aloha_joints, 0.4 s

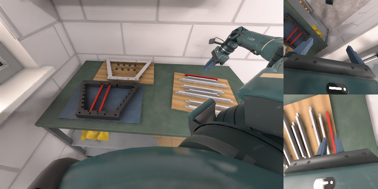R joints 110 88 -122 47 -61 80 -86, 342 -706 84, 27 23 -94, 65 -76 1, 24. L joints 134 48 -108 105 122 -98 55, 398 213 311, 0 0 -100, 0 100 0, 110. Torso joints 393. Base. Head -35 47. Camera 95 -46 471, 56 -39 -73, -57 -82 0
[2.340, 0.834, -1.887, 1.836, 2.125, -1.705, 0.958, 1.00, 1.927, 1.541, -2.126, 0.819, -1.063, 1.391, -1.506, 0.22, 0.393, 0.000, 0.000, 0.000, -0.612, 0.820]

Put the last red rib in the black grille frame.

[2.341, 0.833, -1.887, 1.835, 2.126, -1.705, 0.958, 1.00, 1.911, 1.542, -2.134, 0.825, -1.052, 1.366, -1.512, 0.15, 0.393, 0.000, 0.000, 0.000, -0.611, 0.820]
